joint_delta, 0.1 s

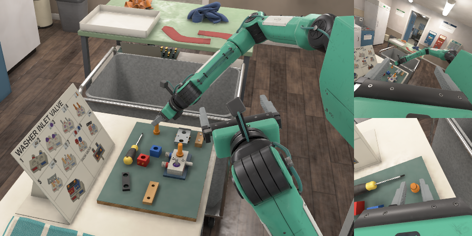R joints 25 72 -59 98 20 -50 -91, 541 -575 85, 51 -36 -78, -57 -82 0, 32. L joints 44 22 -6 109 -66 86 -19, 518 123 595, -14 -99 -7, -97 12 21, 110. Torso joints 860. Base. Camera 786 742 1028, -20 -80 -57, -98 22 4

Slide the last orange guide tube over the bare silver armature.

R490481496477478512511500 B500500500
